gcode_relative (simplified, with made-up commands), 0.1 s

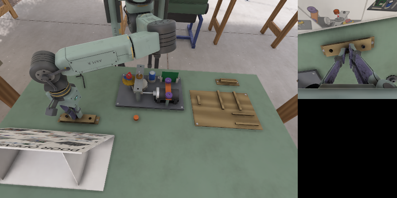R 673 -302 877, 0 0 -100, -36 -93 0, 9. Base. Camera 1026 -79 1411, -59 12 -80, 14 99 4

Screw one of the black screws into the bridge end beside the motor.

G91 G1 X-0.1 Y0.0 Z4.3 A0.0 B0.0 C0.0 S0.0
